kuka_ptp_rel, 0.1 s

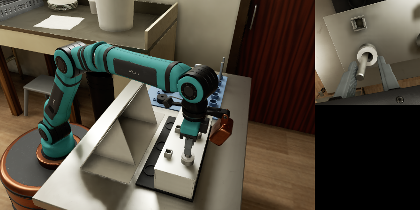R joints 21 25 58 0 96 -20, 847 -296 177, 0 0 -100, 2 100 0, 34. Base. Camera 913 -887 748, -23 78 -58, 95 31 3

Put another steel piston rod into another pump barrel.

PTP_REL {A1 0.00, A2 0.42, A3 -1.99, A4 0.00, A5 1.58, A6 0.01}
